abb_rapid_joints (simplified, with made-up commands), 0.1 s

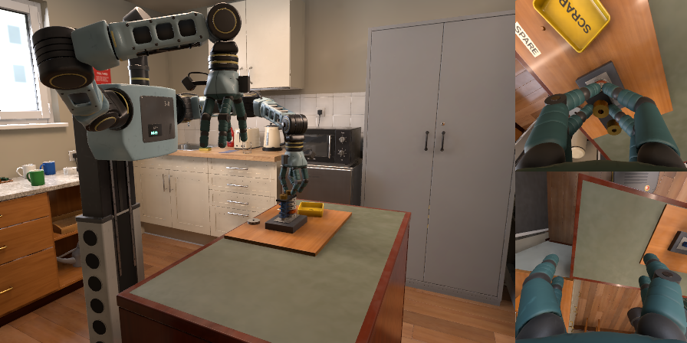R joints 127 59 -111 90 -72 101 119, 481 -338 1200, 0 0 -100, 0 100 0, 112, tips 19 -66 131, 19 66 131, -19 66 131, -19 -66 131. L joints 96 24 -109 76 -80 75 8, 547 117 989, 0 0 -100, 75 -66 0, 1, tips 19 9 129, 19 -8 128, -19 -18 131, -19 17 132. Torso joints 776. Base. Camera 737 -995 1253, -27 95 -18, 96 27 -1
T_ROB_R: MoveAbsJ [127.3,59.5,-111.4,90.3,-71.6,101.1,119.1], v10, fine, tool0;
T_ROB_R: g_MoveTo 111.7;
T_ROB_R: Set_thumb [18.6,-65.9,131.2];
T_ROB_R: Set_index [18.6,65.7,131.2];
T_ROB_R: Set_middle [-18.6,65.7,131.2];
T_ROB_R: Set_ring [-18.6,-65.7,131.2];
T_ROB_L: MoveAbsJ [96.4,24.4,-109.5,76.1,-80.1,74.9,8.4], v10, fine, tool0;
T_ROB_L: g_MoveTo 0.9;
T_ROB_L: Set_thumb [18.7,8.8,128.8];
T_ROB_L: Set_index [18.6,-8.4,128.2];
T_ROB_L: Set_middle [-18.6,-17.8,131.3];
T_ROB_L: Set_ring [-18.6,17.3,131.6];
Set_torso [776.1];
Set_base [0.0,0.0,0.0];

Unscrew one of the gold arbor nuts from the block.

T_ROB_L: MoveAbsJ [97.9,26.3,-111.0,80.1,-79.9,73.9,45.9], v200, fine, tool0;
T_ROB_L: g_MoveTo 4.4;
T_ROB_L: Set_thumb [18.7,7.1,127.8];
T_ROB_L: Set_index [18.6,-5.9,126.4];
T_ROB_L: Set_middle [-18.6,-5.3,126.3];
T_ROB_L: Set_ring [-18.6,3.8,125.9];
Set_base [0.0,-0.1,0.0];
